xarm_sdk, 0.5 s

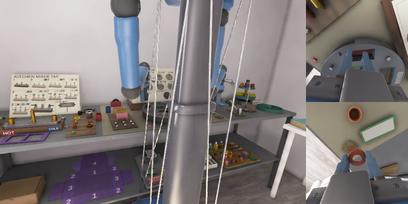R 300 -497 130, 3 -6 -100, 92 -38 5, 40. L 432 35 126, 4 -2 -100, 76 -65 4, 24. Base. Camera -625 334 422, 91 -32 -28, -32 -95 4
right.set_servo_cartesian([300.1, -497.1, 130.0, 176.9, 2.3, 67.6])
right.set_gripper_position(360)
left.set_servo_cartesian([431.9, 34.8, 126.4, 177.7, -0.7, 49.1])
left.set_gripper_position(217)
base.move(0.0, 0.0, 0.0)

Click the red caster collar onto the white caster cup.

right.set_servo_cartesian([311.8, -370.1, 128.6, 175.9, 0.9, 67.6])
right.set_gripper_position(276)
left.set_servo_cartesian([417.6, 159.1, 125.5, 177.3, -2.7, 39.3])
base.move(0.0, -0.3, 0.0)
